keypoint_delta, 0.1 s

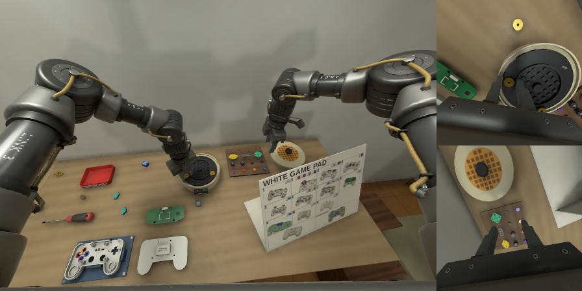R 215 546 471, 0 100 0, 7 0 -100, 50. L -150 625 374, 1 100 0, 78 0 63, 30. Base. Camera 701, -1 76 65, 100 2 0

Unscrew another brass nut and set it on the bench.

R501500500 L500500500477500480524500517 B500500500
